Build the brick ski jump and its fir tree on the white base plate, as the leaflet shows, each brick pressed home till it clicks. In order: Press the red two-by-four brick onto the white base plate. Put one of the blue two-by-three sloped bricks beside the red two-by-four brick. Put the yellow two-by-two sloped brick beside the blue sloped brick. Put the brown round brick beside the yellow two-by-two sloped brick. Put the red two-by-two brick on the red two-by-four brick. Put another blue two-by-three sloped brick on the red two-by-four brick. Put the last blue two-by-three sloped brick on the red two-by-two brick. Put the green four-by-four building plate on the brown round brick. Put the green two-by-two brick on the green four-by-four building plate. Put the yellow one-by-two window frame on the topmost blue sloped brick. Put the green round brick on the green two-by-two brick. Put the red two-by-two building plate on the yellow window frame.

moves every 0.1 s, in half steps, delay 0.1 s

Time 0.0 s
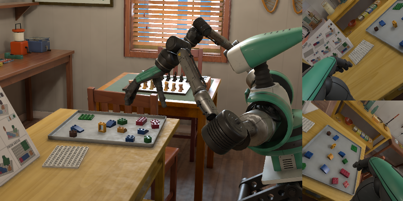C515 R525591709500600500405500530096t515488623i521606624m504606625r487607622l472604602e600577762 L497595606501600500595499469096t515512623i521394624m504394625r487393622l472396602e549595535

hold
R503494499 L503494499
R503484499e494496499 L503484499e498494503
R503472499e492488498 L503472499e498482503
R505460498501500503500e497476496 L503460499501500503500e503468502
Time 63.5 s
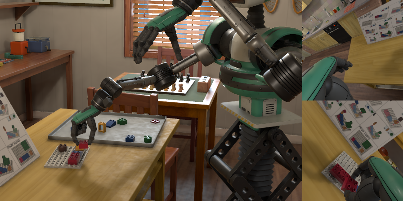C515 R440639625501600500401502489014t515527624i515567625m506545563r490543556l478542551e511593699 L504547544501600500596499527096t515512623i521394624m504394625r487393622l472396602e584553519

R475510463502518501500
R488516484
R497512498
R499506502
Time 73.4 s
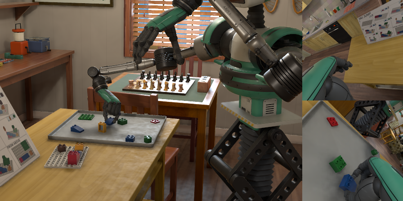C515 R457647725490598482589500454014t515527624i515567625m507544568r490540560l479540554e516581734 L504547544501600500596499527096t515512623i521394624m504394625r487393622l472396602e584553519

R496446479498516499500
R492456461500528500500m500500497l500501498
R489474453500536500500r499501499
R489486450500538500500
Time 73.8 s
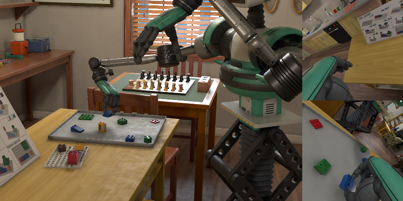C515 R455637718487598484579500439014t515527624i515567625m507544564r490541557l478541552e520578741 L505547544501600500596499527096t515512623i521394624m504394625r487393622l472396602e584553519

R489496450498538499500m500501499r500501499l500501499
R488500452498538499500
R487500454499540502500
R488500452499540502500
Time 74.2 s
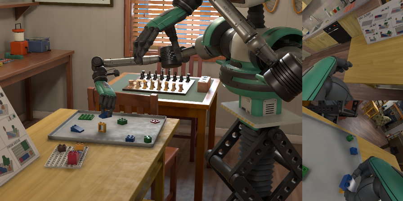C515 R453637709484598488562500421014t515527624i515567625m507545563r490542556l478542551e523579743 L504547544501600500596499527096t515512623i521394624m504394625r487393622l472396602e584553519

R489500453499538502500
R489500453500538500500e513498514
R488500452499538502500
R489500450497538501500
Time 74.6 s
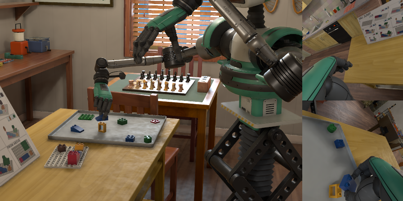C515 R450637699481598493537501407014t515527624i515567625m507545563r490542556l478542551e526580746 L505547544501600500596499527096t515512623i521394624m504394625r487393622l472396602e584553519

R488500452497538501500
R488500452499538502500
R489500450500538500500
R489500450500538500500
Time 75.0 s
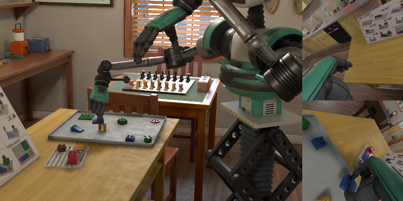C515 R448637688479598498510500400014t515527624i515567625m507545563r490542556l478542551e527581747 L505547544501600500596499527096t515512623i521394624m504394625r487393622l472396602e584553519

R489500450499538502500
R489500450499538502500
R489500450499538502500
R487500449500538500500
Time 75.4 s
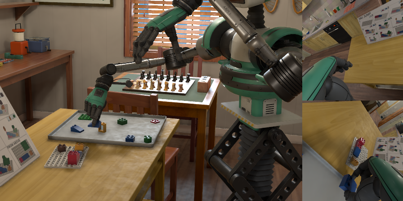C515 R445637677480598505478500402014t515527624i515567625m507545563r490542556l478542551e526582745 L505547544501600500596499527096t515512623i521394624m504394625r487393622l472396602e584553519

R487500449500540500500
R487500449500540500500
R489500450499538502500
R489500450499538502500
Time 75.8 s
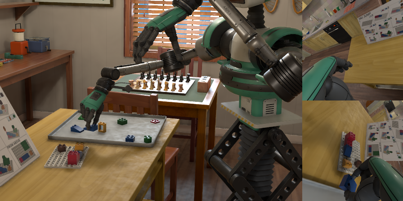C515 R443637667482598510454501411014t515527624i515567625m507545563r490542556l478542551e524584741 L504547544501600500596499527096t515512623i521394624m504394625r487393622l472396602e584553519

R488500452500540500500
R489500450500540500500
R489500450500538500500t501522493r499501500
R488500452500538500500e476514448
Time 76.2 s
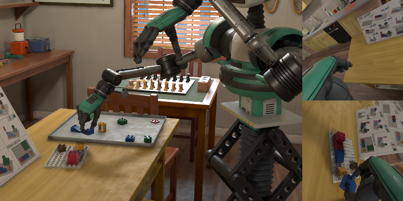C515 R441638657485598515431500427014t515527624i515567625m507545563r490542556l478542551e520588733 L505547544501600500596499527096t515512623i521394624m504394625r487393622l472396602e584553519

R487500454500538500500e476512444
R488500452500538500500e479512438
R488502452500538500500
R488502452502540501500
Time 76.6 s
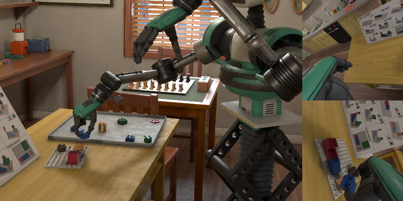C515 R438638647490598518414501449014t514527624i515567625m507545563r490543556l478542551e515591721 L504547544501600500596499527096t515512623i521394624m504394625r487393622l472396602e584553519

R489502453502538501500
R489500450502538501500
R489500450500538500500
R488500452500538500500
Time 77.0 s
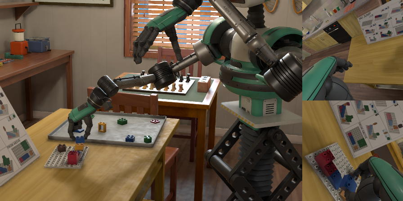C515 R435638637496598521403501476014t514527624i515567625m507545563r490543556l478542551e512593705 L504547544501600500596499527096t515512623i521394624m504394625r487393622l472396602e584553519

R488506455500534500500
R490510460501530503500
R494516474501520503500
R498518487500510500500
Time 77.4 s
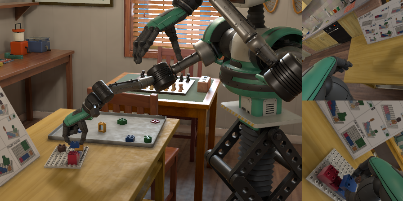C515 R433640628500598521400500500014t514527624i515567625m507545563r490543556l478542551e511590687 L504547544501600500596499527096t515512623i521394624m504394625r487393622l472396602e584553519

R499512497
hold
hold
R500500500
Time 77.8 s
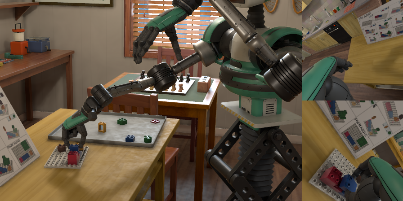C515 R433642627501598521400501503014t514527624i515567625m507545563r490543556l478542551e511590683 L504547544501600500596499527096t515512623i521394624m504394625r487393622l472396602e584553519

hold
R500504496499500502500
R501508494
R502512492499500502500
R501512494
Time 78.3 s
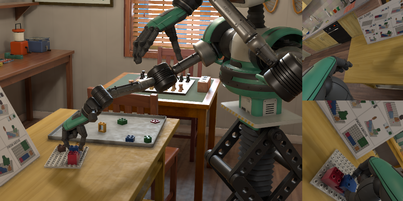C515 R433643626501598521400500502014t514527624i515567625m507545563r490543556l478542551e511590683 L504547544501600500596499527096t515512623i521394624m504394625r487393622l472396602e584553519

R500510496
R501508498
hold
hold
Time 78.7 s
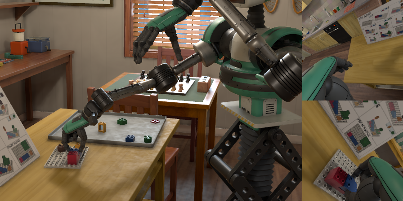C515 R433645625500598520400499502014t514527624i515567625m507545563r490543556l478542551e512591681 L505547544501600500596499527096t515512623i521394624m504394625r487393622l472396602e584553519

R500508500t503525491i505474490
R500514500500498500500t503531488i506469487
R500518500t503532488i505468487
R502524501t504532488
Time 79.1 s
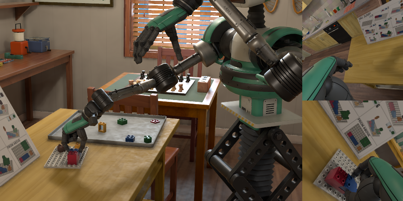C515 R433645625499598520400499502014t514527624i515567625m507545563r490543556l478542551e512591681 L505547544501600500596499527096t515512623i521394624m504394625r487393622l472396602e584553519

R501528503i506468487
R501532503
hold
hold
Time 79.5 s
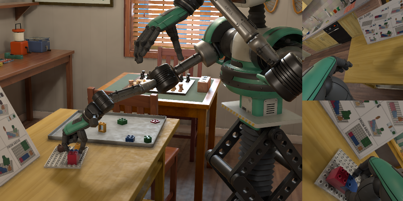C515 R433646625499598520400498502014t513527624i515567625m507545563r490543556l478542551e512591681 L505546544501600500596499527096t515512623i521394624m504394625r487393622l472396602e584553519

hold
R501522503t504525492i504476492
R501516503t501509498i501491498
R501512503t500499500i500501500
R501506503t500499500i500501500
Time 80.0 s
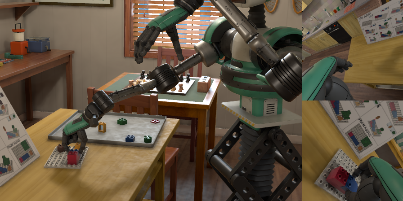C515 R433646625499598520400498502014t513527624i515568625m507545563r490543556l478542551e512591681 L505547544501600500596499527096t515512623i521394624m504394625r487393622l472396602e584553519

R499500502t500498500i500501500
R499492502
R502484501t500497500i500503500
R500474500t501491500i500507500m500499505r500499502l500498504
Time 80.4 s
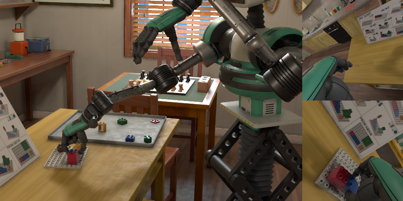C515 R433646625500598520400499502018t513524624i514570625m507545563r490543556l478542551e512591682 L504547544501600500596499527096t515512623i521394624m504394625r487393622l472396602e584553519

R500462500t502492500m500498507r500498506l500499503
R500452504500498500500t502495500m500499507r500499504l501498505e488486518
R497450526502490501500m499500506l501500503
R493458553503480502500r500500502l500500503
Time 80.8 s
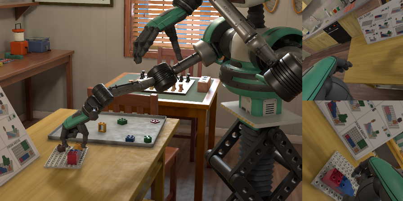C515 R433639625499598520400499501028t515517624i514577625m507543570r490541561l478540555e511590684 L504547544501600501596499527096t515512623i521394624m504394625r487393622l472396602e584553519

R493478574505472503500i501500500l500500502
R493498583505466503500m500500501r500500502
R492510585505464503500r500500502l501500501
R492512585507464504500r500500502l501500501
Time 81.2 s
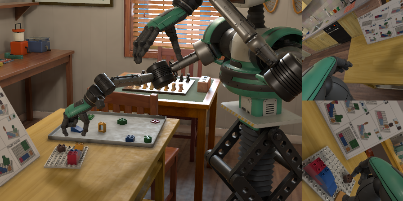C515 R431634639493597523402497482029t515516624i515577625m506543574r490541563l478540558e510591701 L505547544501600501596499527096t515512623i521394624m504394625r487393622l472396602e584553519

R492512585507466504500e519492590
R492512585505466503500r500499501l500499501
R493512583505466503500r500499501
R493512583505464503500
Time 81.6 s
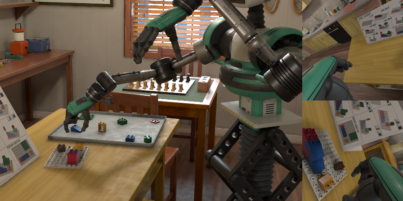C515 R429637657484596525410496457029t515516624i515577625m506543574r490541565l479540559e514590721 L505547544501600501596499527096t515512623i521394624m504394625r487393622l472396602e584553519

R493512583505464503500r500500501
R492512585505466503500
R492512585508466502500
R492512585508464502500
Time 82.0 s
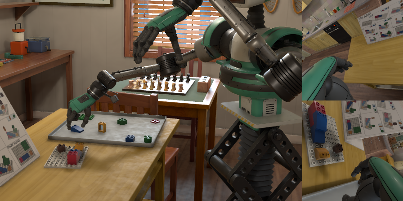C515 R427640675476594523424496435029t515516624i515577625m506543574r490540566l478539559e520586735 L505547544501600501596499527096t515512623i521394624m504394625r487393622l472396602e584553519

R492512585505464503500
R492512585505466503500
R492512580505468503500
R493510571505472503500
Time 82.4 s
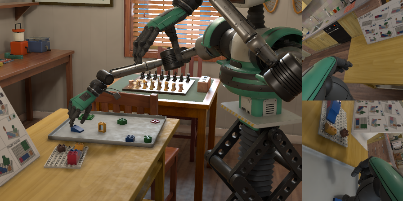C515 R425642692468593520443499418029t515516624i515577625m506543574r490540566l478539559e524581744 L505547544501600501596499527096t515512623i521394624m504394625r487393622l472396602e584553519

R496508553503478502500
R499504531502486501500
R499502513
R500500504
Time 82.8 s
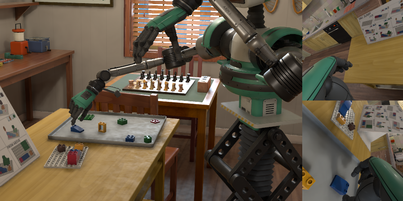C515 R424644704463592517457500410029t515516624i515577625m506543574r490540566l478539559e526581746 L504547544501600500596499527096t515512623i521394624m504394625r487393622l472396602e584553519

hold
hold
R502506497502500501500
R505514496502498501500
R505526496
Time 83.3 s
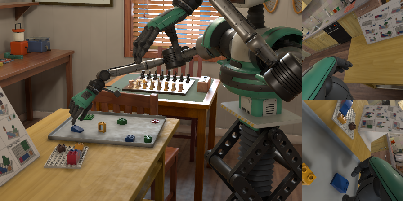C515 R423645704463591517458500409029t515516624i515577625m506543574r490540566l478539559e526581746 L505547544501600500596499527096t515512623i521394624m504394625r487393622l472396602e584553519

R502532497t500502500i500498500
R501530498t500505500i500496500e495506493
R500520500i500496500
R499510502t500504500i500496500
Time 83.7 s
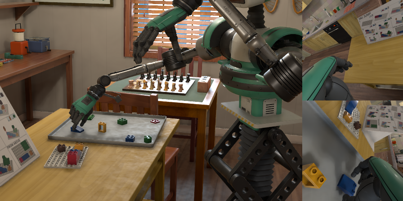C515 R424651703463591517459500409026t515518624i515575625m506543574r490540566l478539559e526583744 L505547544501600500596499527096t515512623i521394624m504394625r487393622l472396602e584553519

Rt500503500i500496500
Rt500503500i500496500
Rt500503500i500496500
Rt500503500i500496500
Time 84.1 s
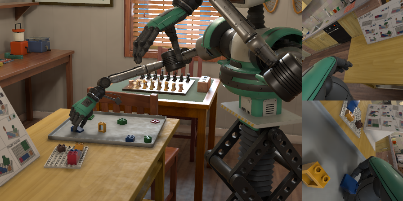C515 R424652704463591517459500409019t515523624i516571625m506543574r490540566l478539559e526583744 L505547544501600500596499527096t515512623i521394624m504394625r487393622l472396602e584553519

Rt500503500i500496500
Rt499500500i500499500
Rt500508499i500491498m500500499r500500499l501500499
R500498500t501517496i502483495m500500497r500500497l501500497
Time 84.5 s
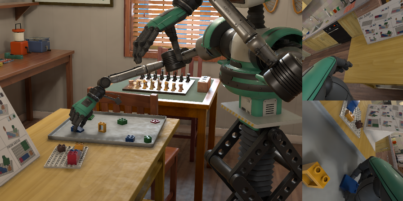C515 R424652704463591517459500409017t515524624i516568626m506543574r490540566l478539559e526583744 L505547544501600500596499527096t515512623i521394624m504394625r487393622l472396602e584553519

R503490499500498500500t502522494i503479493m500500497
R505482496500494500500t502521493m500500497r500500497l501500497
R509484491500484500500t502523493i503478493m500500497r500500497
R515490490500474500500m500500497l501501498
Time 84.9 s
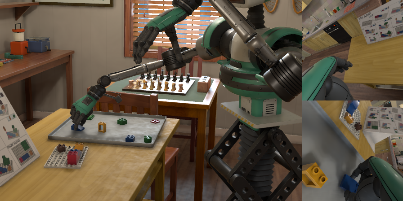C515 R425650703462591516462500408014t515526624i516567625m506543570r490540562l479539556e526582745 L504547544501600500596499527096t515512623i521394624m504394625r487393622l472396602e584553519

R518498487500468500500m500500497r500500497l500500498
R518502485500466500500
R518506485501464498500t503522493m500500497r500501497l500500498
R519506486501464498500
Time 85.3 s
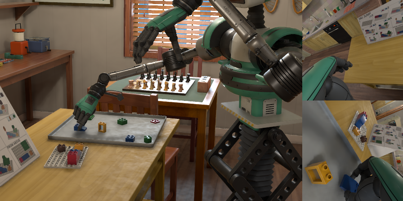C515 R428649700459591507484500401014t515526624i516567625m506543567r490540559l479539554e526583744 L505547544501600500596499527096t515512623i521394624m504394625r487393622l472396602e584553519

R519506486498464499500
R519506486498466499500m500501498r500501498l500501499
R518506485500466500500
R518504485500466500500
